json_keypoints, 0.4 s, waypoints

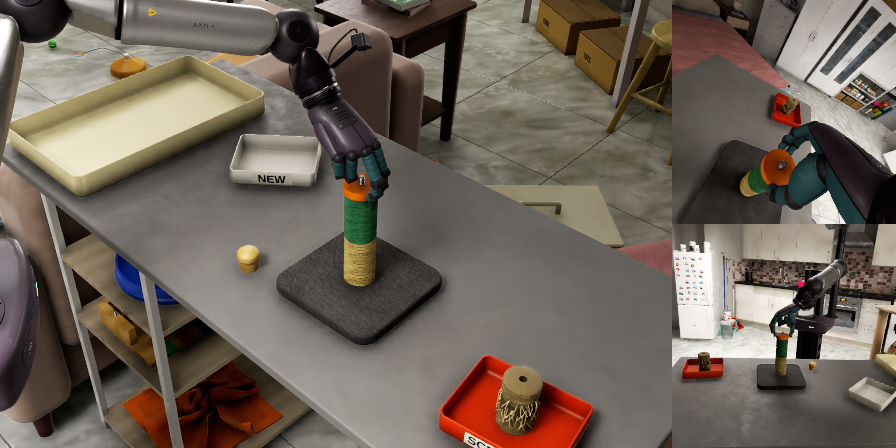R 644 121 214, 11 4 -99, 40 -92 0, 50, tips 15 14 124, 24 79 126, 6 79 126, -10 42 56, -22 42 51. Base. Camera 371 -842 889, 19 78 -60, 97 -24 0
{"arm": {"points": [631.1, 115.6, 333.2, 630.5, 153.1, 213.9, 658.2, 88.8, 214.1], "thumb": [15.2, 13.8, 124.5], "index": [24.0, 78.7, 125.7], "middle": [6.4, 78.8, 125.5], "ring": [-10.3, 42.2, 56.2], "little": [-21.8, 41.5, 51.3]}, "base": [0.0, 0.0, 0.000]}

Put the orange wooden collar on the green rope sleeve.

{"arm": {"points": [622.2, 122.3, 364.4, 619.0, 162.1, 245.1, 649.8, 93.1, 245.2], "thumb": [15.2, 11.6, 124.4], "index": [24.0, 81.2, 125.6], "middle": [6.4, 81.4, 125.5], "ring": [-10.3, 41.7, 58.7], "little": [-21.8, 40.5, 53.3]}, "base": [0.0, 0.1, 0.000]}
